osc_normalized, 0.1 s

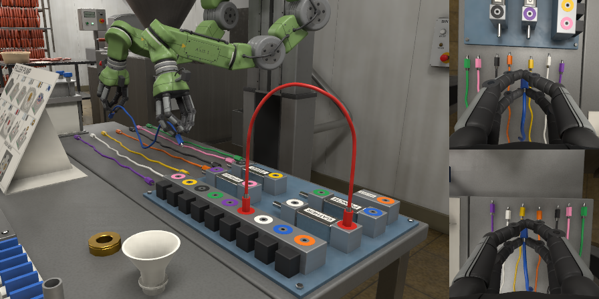R 429 -266 113, 4 -37 -93, -100 -6 -2, 0, tips 18 -2 145, 18 6 148, -18 9 147, -18 -10 147. L 420 160 112, 2 38 -93, 100 2 2, 0, tips 18 2 146, 18 -6 147, -18 -8 146, -18 10 147. Base. Camera 954 1011 355, -60 -75 -29, -78 63 0

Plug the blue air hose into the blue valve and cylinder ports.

[0.067, 0.060, 0.102, 0.079, -0.026, 0.080, 1.00, 0.000, 0.000, 0.000, 0.000, 0.000, 0.000, 0.000, 0.000, 0.000, 0.000, 0.000, 0.000, 0.014, -0.057, 0.101, -0.107, -0.037, 0.018, 1.00, 0.000, -0.001, -0.007, 0.000, 0.000, -0.006, 0.000, 0.000, -0.006, 0.000, -0.006, -0.006, 0.000, 0.000, 0.000]
